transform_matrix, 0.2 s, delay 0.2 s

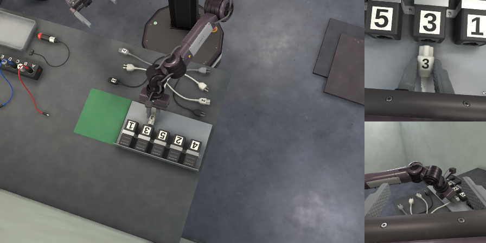R 435 -196 1150, 57 82 -7, 81 -58 -6, 110. L 703 -8 855, 49 -9 -87, -19 -98 -1, 23. Camera 1061 205 2158, -26 -7 -96, -13 99 -3
right matrix: 0.087 0.815 0.573 0.435 0.023 -0.577 0.816 -0.196 0.996 -0.057 -0.069 1.150; gripper: 0.110
left matrix: 0.851 -0.188 0.490 0.703 -0.166 -0.982 -0.088 -0.008 0.498 -0.006 -0.867 0.855; gripper: 0.023

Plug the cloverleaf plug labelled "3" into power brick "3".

right matrix: 0.085 0.815 0.573 0.434 0.025 -0.577 0.817 -0.194 0.996 -0.055 -0.069 1.150
left matrix: 0.851 -0.188 0.491 0.706 -0.165 -0.982 -0.091 -0.011 0.499 -0.004 -0.867 0.856; gripper: 0.000
